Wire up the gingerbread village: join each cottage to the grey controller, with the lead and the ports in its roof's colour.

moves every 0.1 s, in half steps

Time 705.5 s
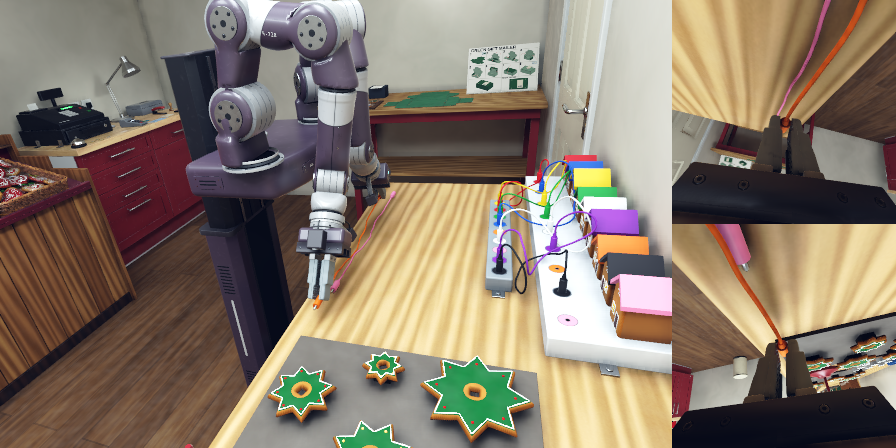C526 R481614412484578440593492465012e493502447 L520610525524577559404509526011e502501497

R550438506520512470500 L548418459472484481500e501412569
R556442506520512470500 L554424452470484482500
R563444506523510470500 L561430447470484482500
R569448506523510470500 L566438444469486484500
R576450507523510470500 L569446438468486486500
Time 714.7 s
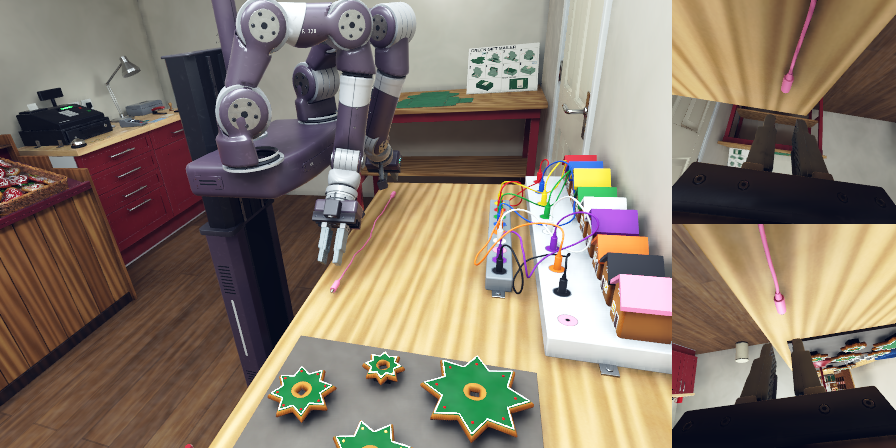C526 R485611436476571433594500467022e504501476 L531611556524570567406500534022e529504504

hold
hold
hold
R503534505498502499500 L498532499498502499500
R508566509500506497500 L500564497498504499500
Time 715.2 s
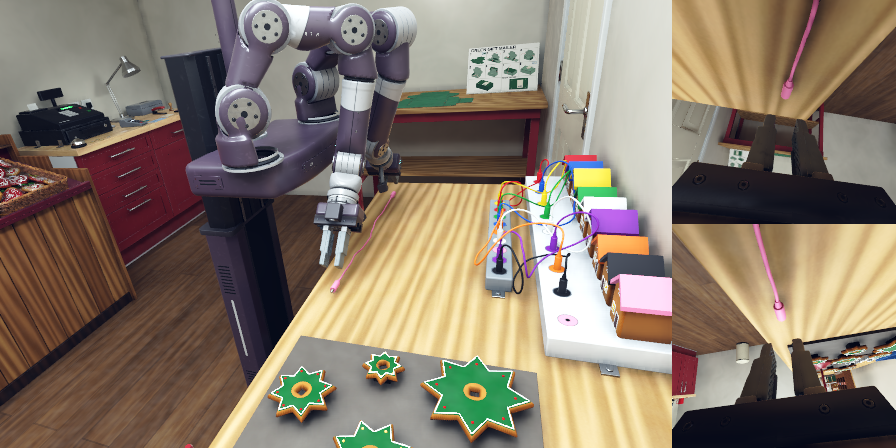C526 R485616437476570433594500466022e505504477 L531616556525571566406500534022e530507504

R506566508 L501566498
R502548504 L501546498
R499530502 L497528500
R496518502 L494516500
L497506500
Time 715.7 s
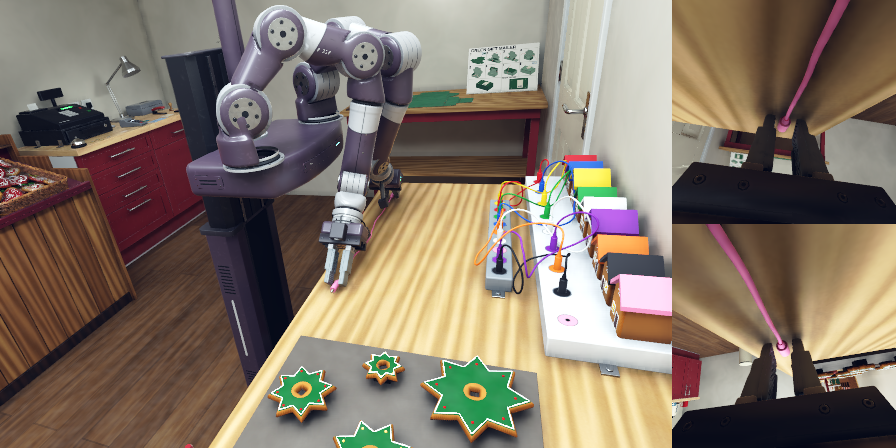C526 R486625437475571434593499464021e509516478 L531625556525570566406501535023e531519502

L498504499
R499502502502500501479 L498504499499502502477
hold
hold
hold
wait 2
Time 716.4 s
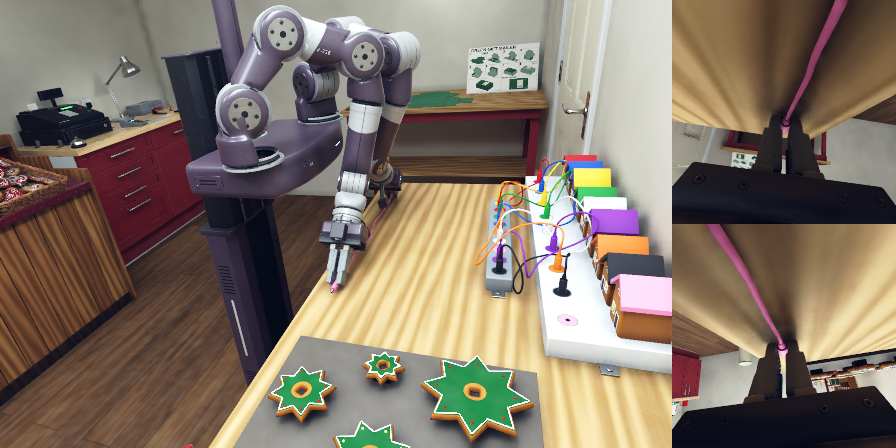C526 R486625437475570434593500464011e509516478 L531625555526570566407501536011e531519501

R511470493504502493500 L505468485491496498500
R523438485506504484500 L510434469484490494500
R528426482508508475500 L515420458478484489500
R528434479509510471500 L515426455475482486500
R535440477510510467500 L520432446470480485500
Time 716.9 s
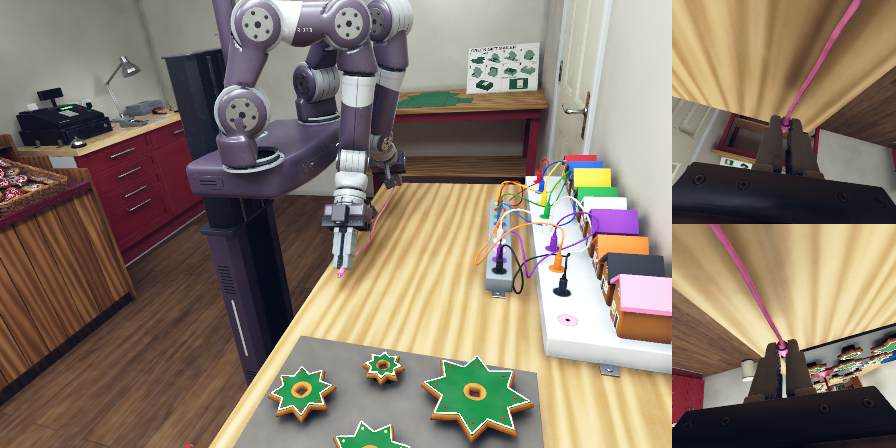C526 R492612434484578439591487460011e502498470 L534611548525578557404512527011e527498506

R542444475510508467500 L525436440470480485500
R547446472510508467500 L529440432470480485500
R552448470513508466500 L530444425470482485500
R557450467513508466500 L532448419468482486500
R561452465514506468500 L533452418468482486500
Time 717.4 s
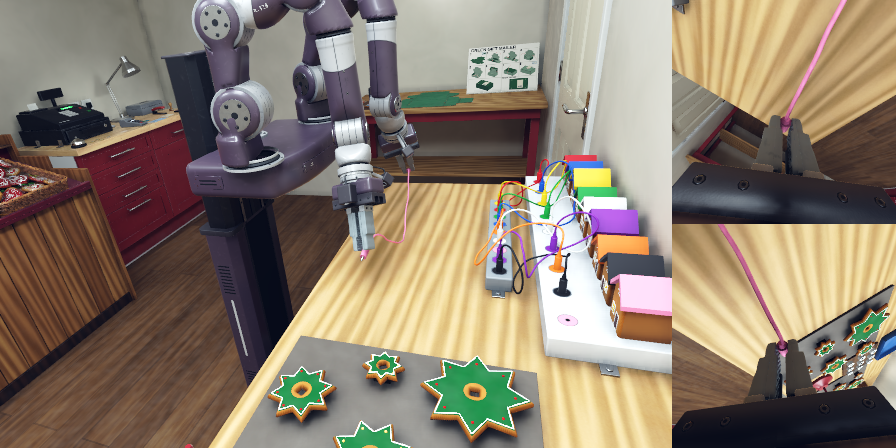C526 R505599426505586450580467450011e486482458 L542596529528588539404528505011e517477514

R568454463516506466500e458466469 L537458413468482486500
R572458462516506466500e471474470 L538464409468482488500e488482505
R578462458517504467500 L539470405468482488500e485484505
R582466457519504469500 L542474402466482487500
R583470455520504470500 L541480403466482487500
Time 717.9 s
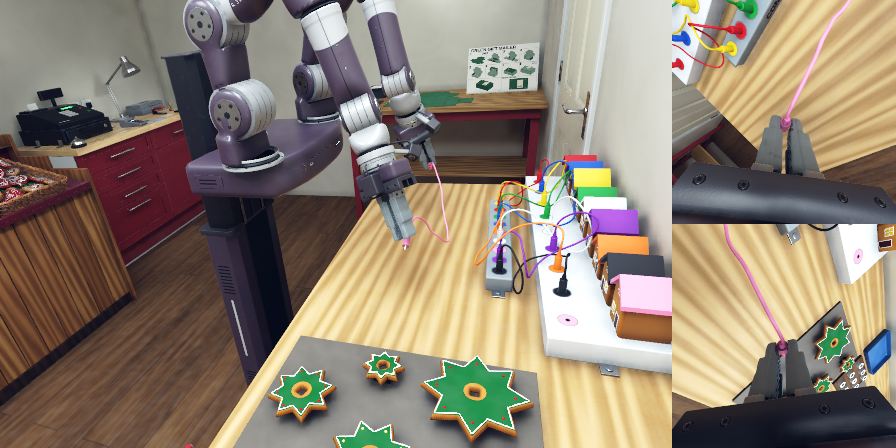C526 R525589415528588463566454440011e478476450 L552587505534593518409537479011e513471517

R587474453520504470500 L540486400468482488500
R593482453523504470500 L540494400467482490500
R595488450525504471500 L542498402465482489500
R595494450528504474500 L541500403465482489500
R594498451528504477500 L537504408467480490500
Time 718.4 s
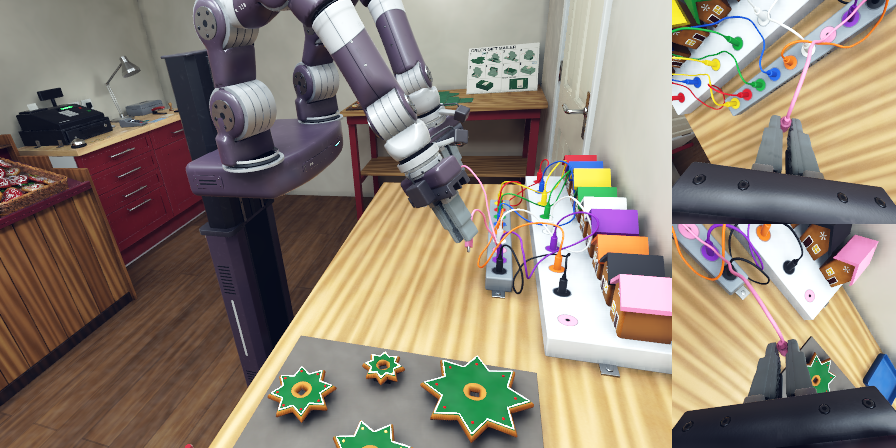C526 R548585402548585480552454428011e483483439 L563585479541591497419535454011e514475511

R591500454529506478500 L536504412467480490500
R589502457531506479500 L533508418468480491500
R585506459532508480500 L531512424467480493500
R578514464533508483500 L527520431465480491500
R567522471533510486500 L524526441465480491500
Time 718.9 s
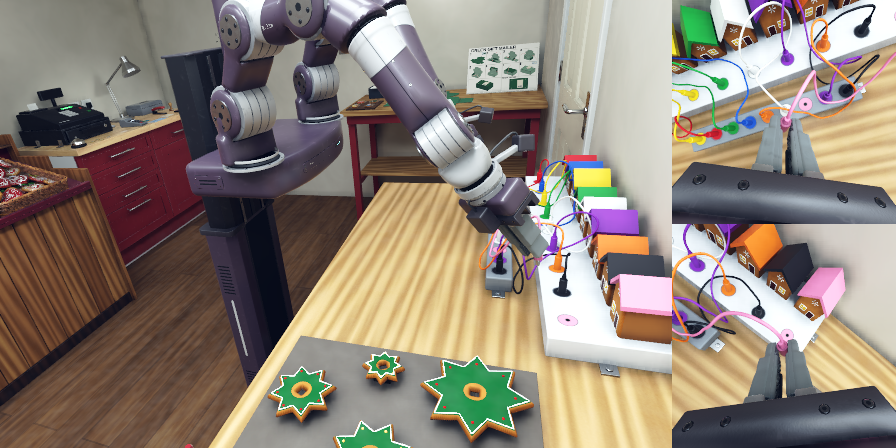C526 R571587390561579501541469414011e495495423 L572588457549584479432523431011e516486505

R554530477533510489500 L519530450467480493500
R541538485533512492500 L516536463467480493500
R529544493533514492500 L509544474470480492500
R516554500531514495500 L503554487471480494500
R506562505525512495500 L498562499475482495500
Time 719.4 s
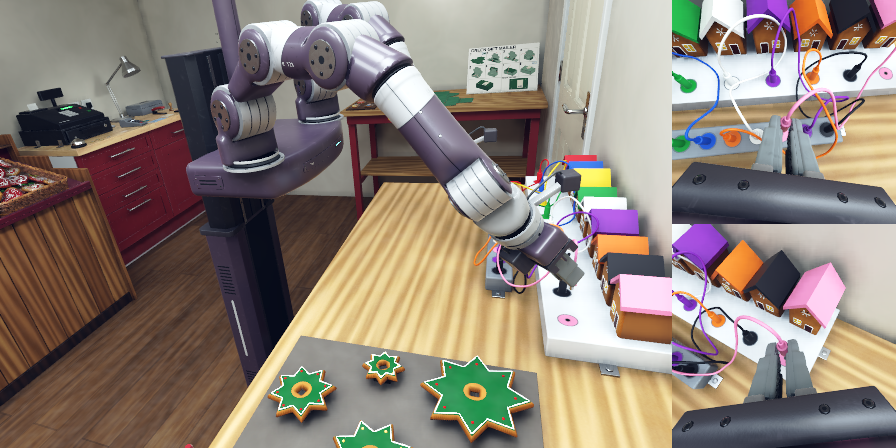C526 R580597385567573516530494405011e501512413 L575598447559574467447505415011e514505505

R503562505515506497500 L496562505485490495500
R500554506 L498556506
R499532504 L498534506498500499500
hold
hold
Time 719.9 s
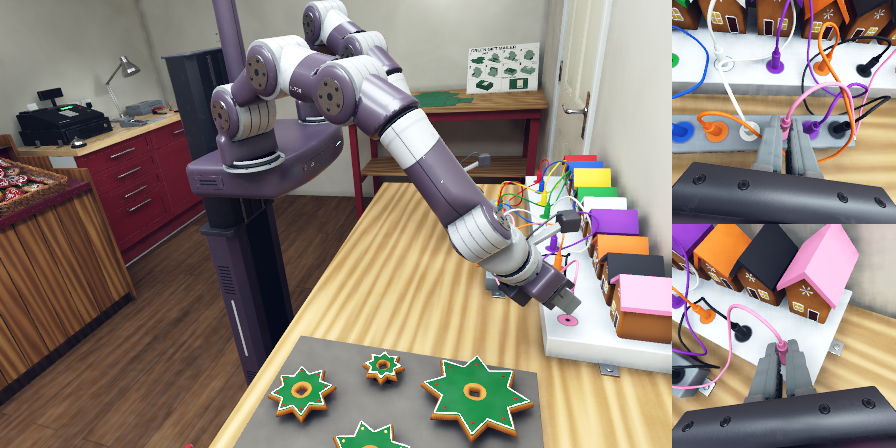C526 R581609386568571520527500404011e503522411 L575610447562571465451500413011e513517506

L497498503
hold
hold
L500498503
hold
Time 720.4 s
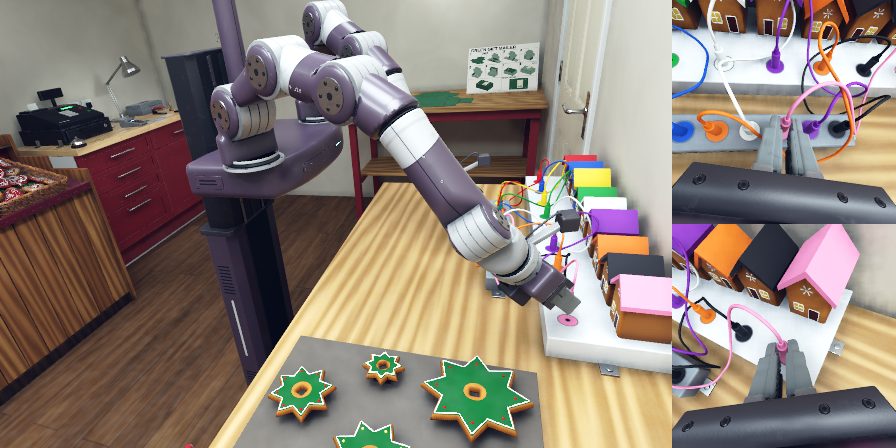C526 R581608386568571520527500404011e503522411 L575610447562571465451500413011e513517506

hold
hold
R500506503 L500504503
R503514503 L503512503
R503518503 L503516503
R500518503498502499500 L500518503
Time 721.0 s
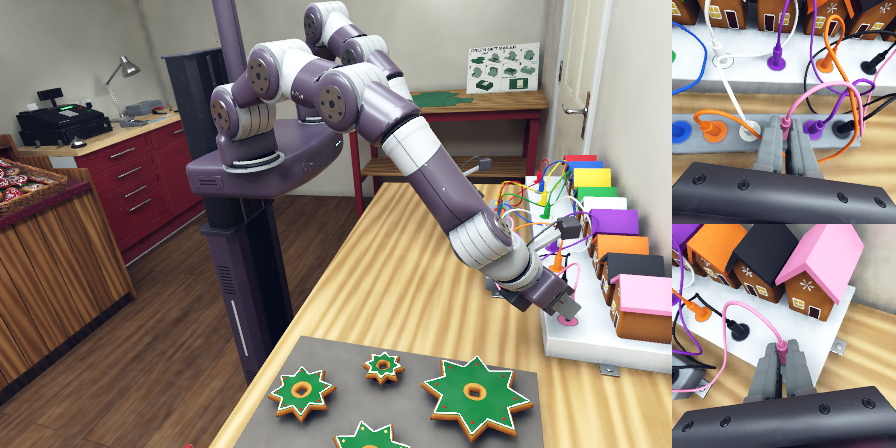C526 R581612386568571520527500404012e503525411 L576612447562571465451500413011e513519505

R496518502497502500500 L496518505499500502500
R496522502499500504500 L493524505502500504500
R494530500499500507500 L493530505505500507500
R493534502498500509500 L492536506506500508500
R495528503
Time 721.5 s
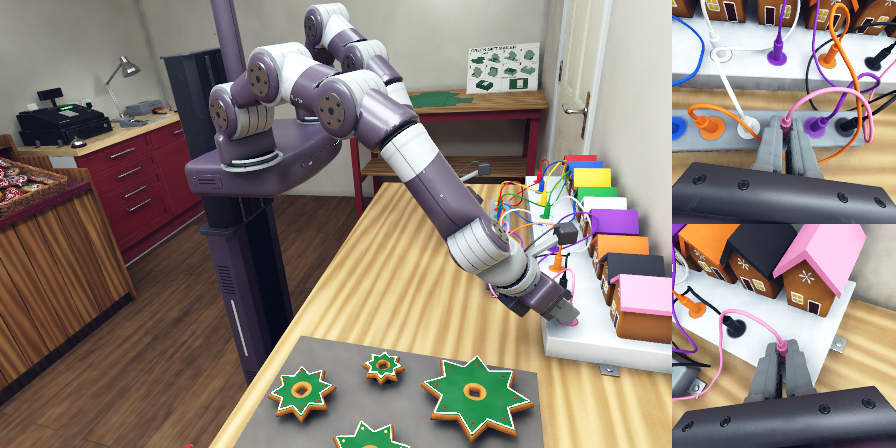C526 R581614385568571518527499404012e503528410 L576615448562571466451500413011e514522504

hold
hold
hold
R499512504500500503500 L499512504502502504500
R500500506503500500511 L500502503500502500511
R500496506 L500500503
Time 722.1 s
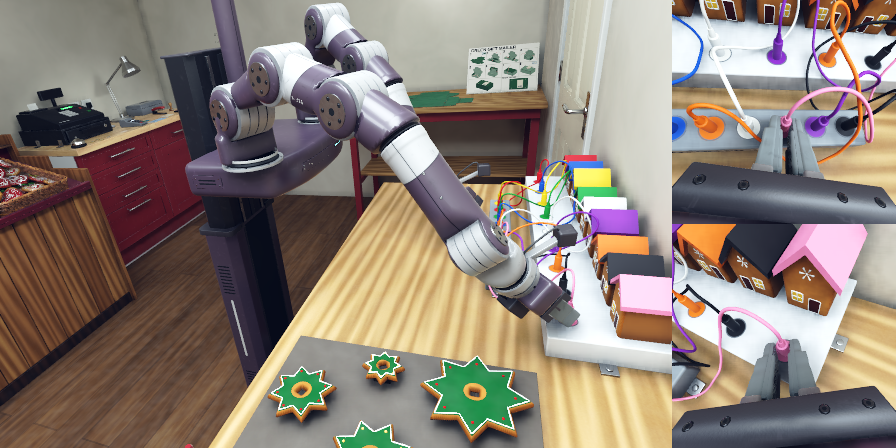C526 R581615386568571519527500404023e503528410 L575615448561571465451500413021e513523505

L502496501500500500500
R497494503498500499500 L496496505
R492488503 L492490506
R477454499 L482462511
R460420495 L472432518
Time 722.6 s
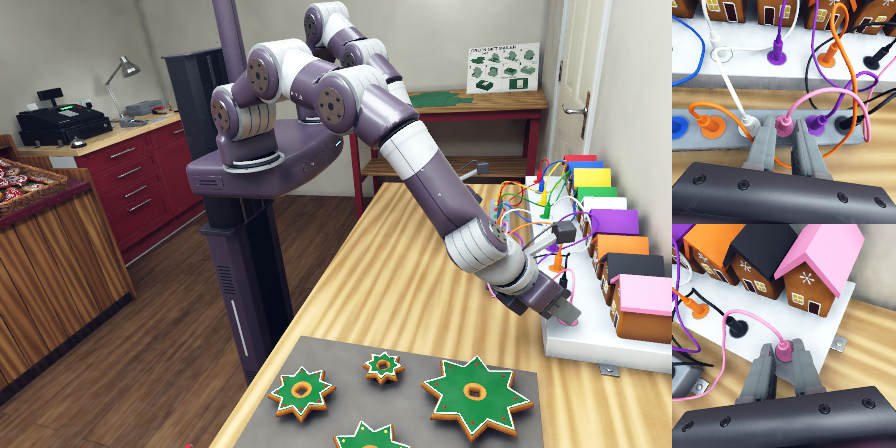C526 R580611385569570519527500404022e502524410 L575612448561571465451500413022e512519506

R444400497 L462414526
R435402505 L458414530
R423414513 L452422535
R411432518502498501518 L444438541500500500518
R400450522 L434454549
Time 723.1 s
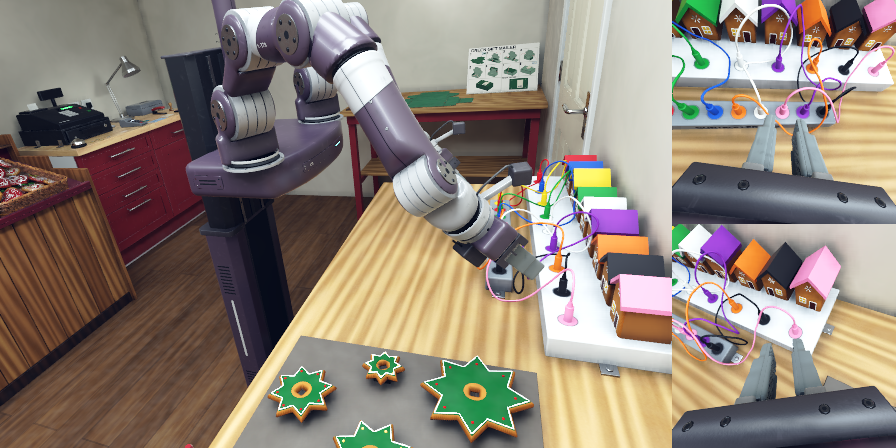C526 R562589386569570518526499404033e490499413 L563592456562570464450500413026e503500516

R397462525502498501522 L428472554502498501529
R401474526 L429486552
R412484523 L438494547
R446492517 L463500531
hold
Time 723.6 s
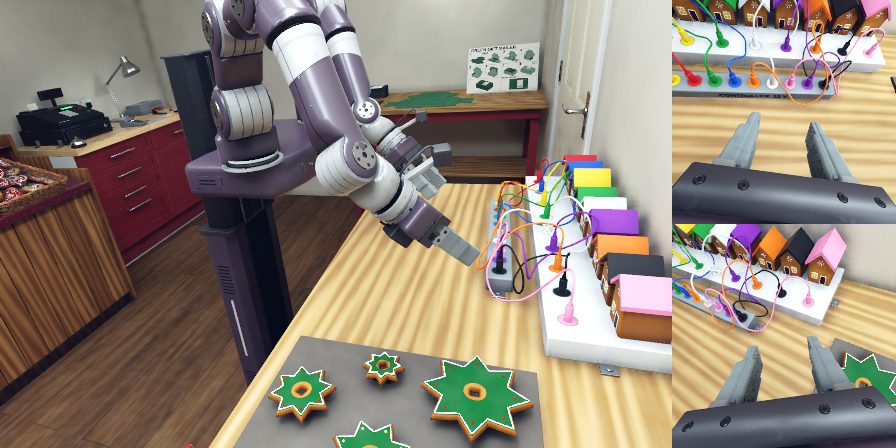C526 R539582391569570519527500404055e477488417 L547588467562571465451500413055e493493526

R497500503
L502500501500500500500
hold
hold
hold
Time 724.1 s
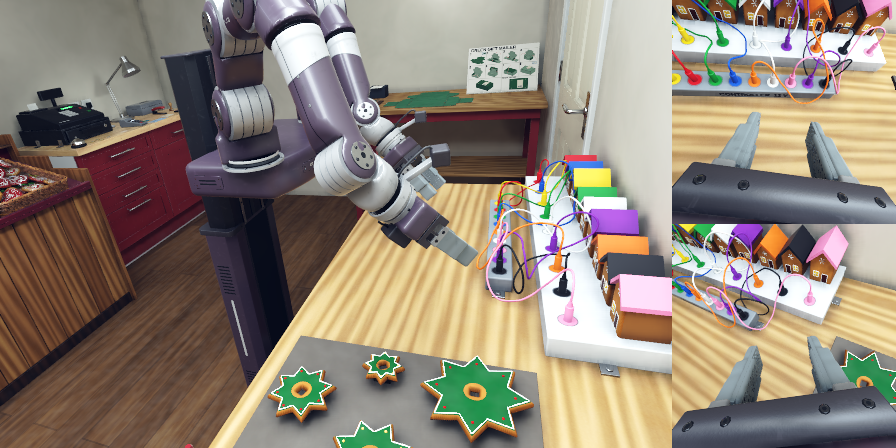C526 R539583391568570519527500404055e476488417 L547589467561571465451500413055e493493526

hold
L499498504
R499498504
hold
hold
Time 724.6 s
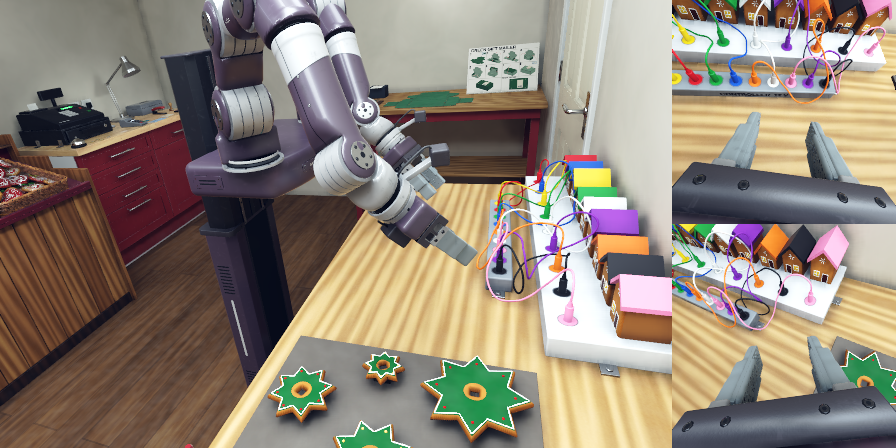C526 R539583391568570519527500404055e476488417 L547589467561571465451500413055e493493526

hold
hold
hold
hold
hold
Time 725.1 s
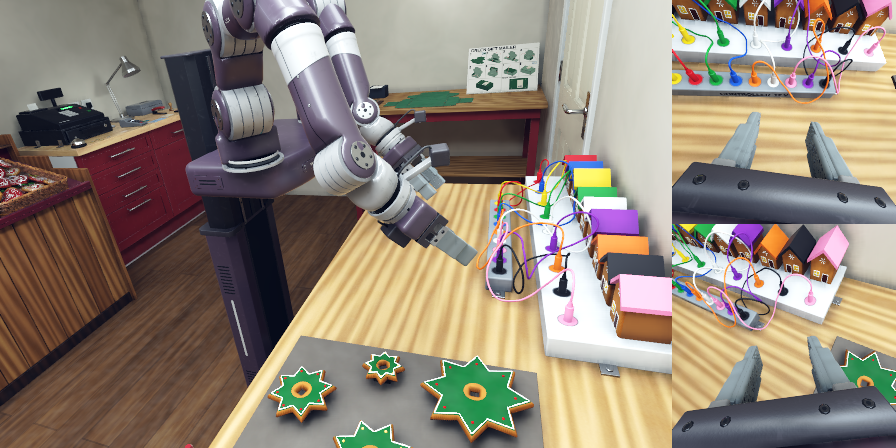C526 R539583391568570520527500404055e476488417 L547589467561571465451500413055e493493526

hold
hold
hold
hold
hold
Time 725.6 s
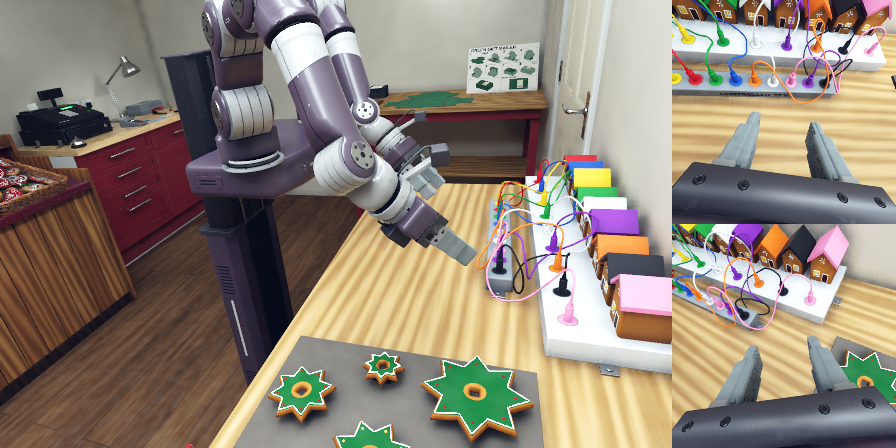C526 R539583391568570520527500404055e476488417 L547589467561571465451500413055e493493526

done
